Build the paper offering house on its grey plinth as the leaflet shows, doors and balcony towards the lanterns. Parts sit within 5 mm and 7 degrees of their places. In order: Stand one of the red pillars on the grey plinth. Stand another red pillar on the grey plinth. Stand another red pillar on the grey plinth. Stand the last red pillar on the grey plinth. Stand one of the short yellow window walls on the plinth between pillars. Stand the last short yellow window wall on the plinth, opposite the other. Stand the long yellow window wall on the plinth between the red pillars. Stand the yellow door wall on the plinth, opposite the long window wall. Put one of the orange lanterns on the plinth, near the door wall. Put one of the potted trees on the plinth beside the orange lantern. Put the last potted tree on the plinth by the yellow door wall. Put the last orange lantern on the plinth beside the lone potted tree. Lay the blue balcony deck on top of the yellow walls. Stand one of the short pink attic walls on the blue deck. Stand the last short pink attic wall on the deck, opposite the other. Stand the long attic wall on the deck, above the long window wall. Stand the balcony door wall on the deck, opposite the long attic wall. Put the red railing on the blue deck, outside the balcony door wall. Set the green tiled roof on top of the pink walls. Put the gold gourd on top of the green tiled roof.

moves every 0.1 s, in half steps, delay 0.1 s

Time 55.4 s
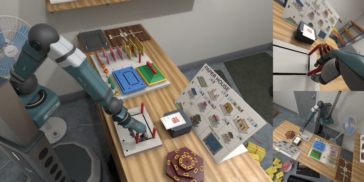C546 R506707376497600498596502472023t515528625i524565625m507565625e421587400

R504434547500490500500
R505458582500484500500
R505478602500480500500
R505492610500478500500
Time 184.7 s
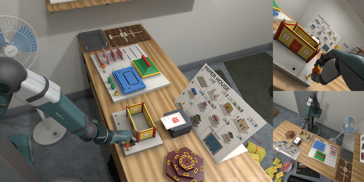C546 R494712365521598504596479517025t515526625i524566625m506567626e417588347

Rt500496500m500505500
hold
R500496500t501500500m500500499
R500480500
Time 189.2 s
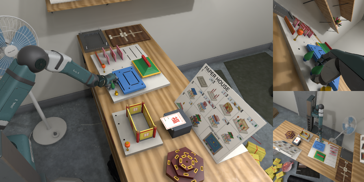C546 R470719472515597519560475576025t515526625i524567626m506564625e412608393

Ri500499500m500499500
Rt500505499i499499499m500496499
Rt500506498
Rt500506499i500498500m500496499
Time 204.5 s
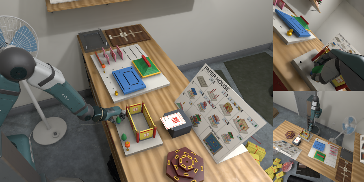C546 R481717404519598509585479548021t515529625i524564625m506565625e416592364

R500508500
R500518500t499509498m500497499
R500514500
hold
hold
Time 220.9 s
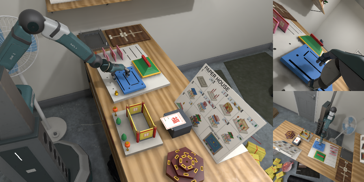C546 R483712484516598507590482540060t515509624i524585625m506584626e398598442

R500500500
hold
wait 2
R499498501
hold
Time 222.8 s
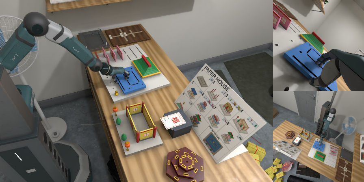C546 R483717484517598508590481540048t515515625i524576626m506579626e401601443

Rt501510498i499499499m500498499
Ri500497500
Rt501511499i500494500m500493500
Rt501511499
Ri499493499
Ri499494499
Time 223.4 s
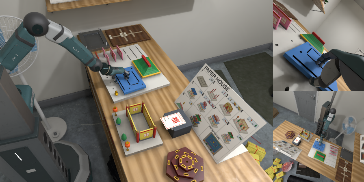C546 R483718484517598508590481540047t515516624i524577625m506580625e401601443

R499498501
R497478500
R494450497
R484420493
R476406487
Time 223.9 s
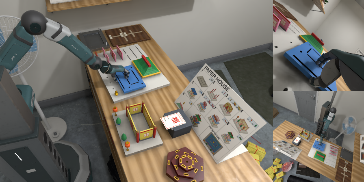C546 R482711483516598507590482540047t515516624i524577625m506579626e396595441

R469402486
R469416486
R475438489
R483464491
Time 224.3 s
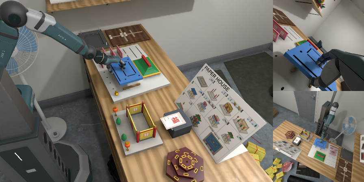C546 R476692480516598507590482540047t515516624i524577625m506579626e383585435

hold
hold
hold
hold
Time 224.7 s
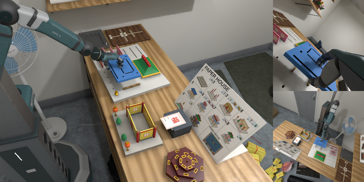C546 R474689480516598507590483540047t515516624i524577625m506579626e381584434

R500498500 B497500499
B489500497
B476500494
B463500489
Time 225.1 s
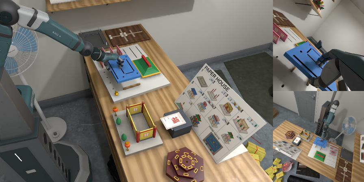C546 R475689477516598507590483540047t515516624i524577625m506579626e382584429

B453501485
B445501483
R500500500 B439501483
B436501483
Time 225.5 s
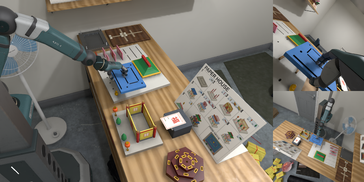C546 R483689451516598506592483536047t515516624i524577625m506579626e389584406

B435501483
B437501484
B442501485
B449501487
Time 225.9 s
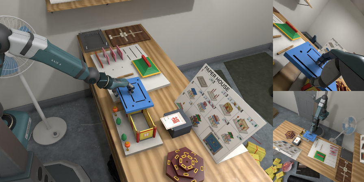C546 R491689417516598506593483531047t515516624i524577625m506579626e395584378

Rt500512499m500493498 B458501490
B470501493
B483501497
hold
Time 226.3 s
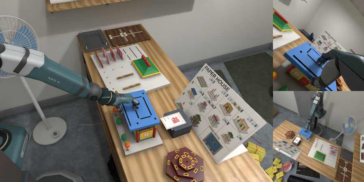C546 R496689397517598505594483528047t514516625i524577625m506579626e398584363

hold
hold
hold
R500510494500500497500 B500500500
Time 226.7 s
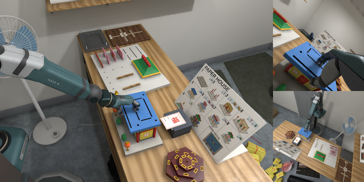C546 R496689397517598505594483528047t514516625i524577625m506579626e397584363

R499520493499498493500
R499526493
R499524496500500497500
R499516499
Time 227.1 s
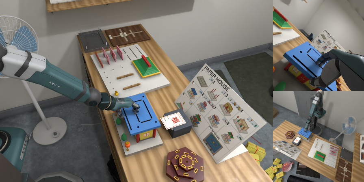C546 R496693395520598505593480529047t514517625i524577625m506579626e400585363

hold
hold
hold
R500500500
R500502500
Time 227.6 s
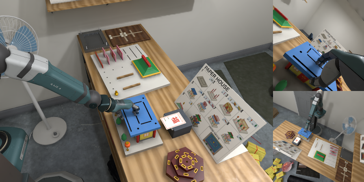C546 R495695395520598505593480529047t514517625i524577625m506579626e400585364

R499508499
R499514499
R500510500
hold
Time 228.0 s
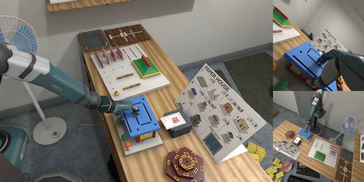C546 R495697395520598505593480529047t514517625i524577625m506579626e402586364

R500500500t502512498i500495499
hold
hold
hold
R500504500
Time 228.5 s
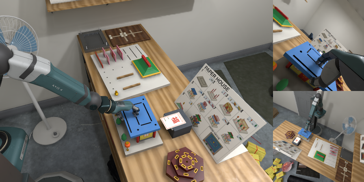C546 R495697395520598505593480529047t514517624i524577625m507580626e402586364

R500508500
R500510500
R500510500
R500506500
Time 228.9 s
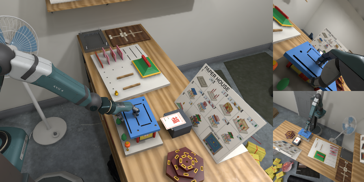C546 R495699395520598505593480529047t514517624i524577625m507580626e403587364

hold
hold
Rt501506500i500497500m499496499
Rt501500500i500501500m500499500
Rt500498500i500502500m500502500
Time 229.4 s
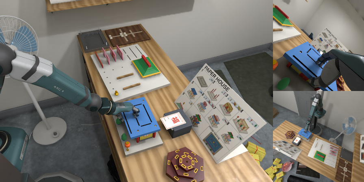C546 R496699395520598505593479529048t514516625i524578625m506580626e403587364

Rt500496500i500505500m500505500
Rt500495500i500505500m500505500
Rt500495500m500503500
Rt500497500m500500499
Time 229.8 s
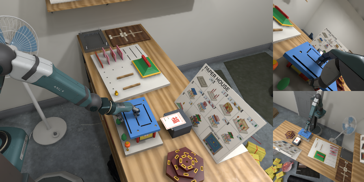C546 R496699395520598505593479529057t514511625i524583625m506585626e403587364

Rm500499500
R500492500
R501476501
R520464509504506504500t501512500i500488500m500488500
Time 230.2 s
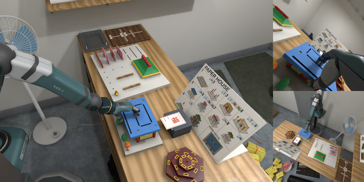C546 R496697395520598505593479529058t514510625i524583625m506584626e402586364

R549466521511512511500
R573474531516518516500t501511500i500488500m500487500
R583482536520522517500t500510500i499488500m500487500
R583486536518522516500t500510500i500495500m500494500
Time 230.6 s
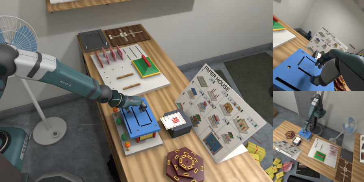C546 R509691402511598514598487515030t515523625i524568625m506568626e408591366

R581490533518522516500t500504500i500494500m500494500
R571494528514518514500t500505500i500497500
R552494521510514510500t500503499m500497499
R530496513507508504500t500503500m500499500
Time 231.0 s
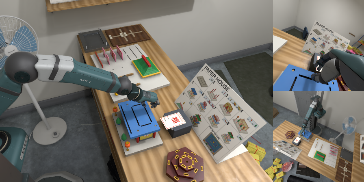C546 R523689408502597523600497501018t515530625i524563626m506562626e418600369

R511498506
R503498500
hold
hold
B503500502
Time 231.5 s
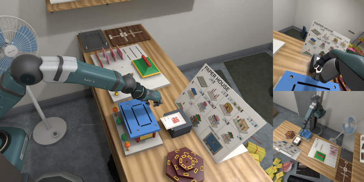C546 R525689409503597524600497500016t516531625i524562625m506562626e419601369

B511500508
B522500518
R499502504500500500500 B534501527
R499500504 B544501535
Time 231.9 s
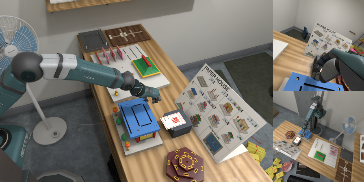C546 R521689421502597524600497503016t516531625i524562625m506562626e416601381

B552502541
R499500501 B559502547
R499500501 B564503550
B566503552
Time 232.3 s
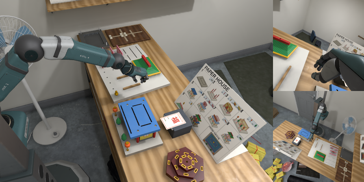C546 R505689464499597524599497516016t516531625i524562625m506562626e404601412

B566503552
B564503550
B560503547
B553502541
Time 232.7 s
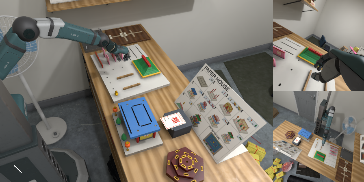C546 R478689512495597524595497531016t516531625i524562625m506562626e387601445

B544502533
B534501527
B523501518
R503500497 B512501508
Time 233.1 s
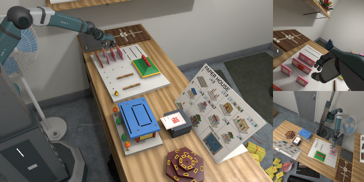C546 R457689540493597523592497540016t516531625i524562625m506562626e375601462

hold
hold
hold
hold
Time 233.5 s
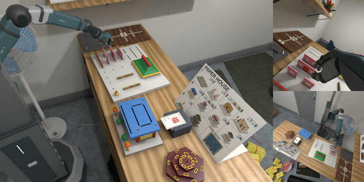C546 R456689542493597523591497540016t516531625i524562625m506562626e375601463

R500520500 B500500500
R501544499
R500572500
R497590500
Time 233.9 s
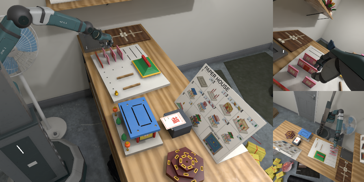C546 R456695542493597523591497540016t516531625i524562625m506562626e377605465

R496592499
R496580499
R497558497
R499538499
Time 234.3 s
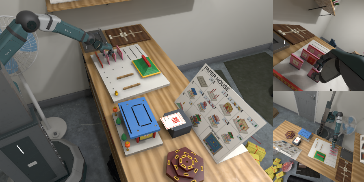C546 R455714542492597523591498541016t516531625i524562625m506562626e381612468

R500518500
R500506500
hold
Rt500506500i500495500m500494500
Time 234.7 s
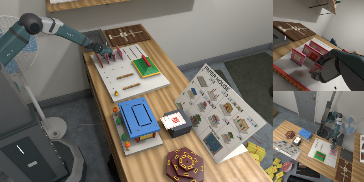C546 R455717542493597523591497540016t516531625i524562625m506562626e382614469

hold
Rt500506500i500494500m500494500
Rt499506499i500494499m500494499
Rt499506500i500494500m500498499
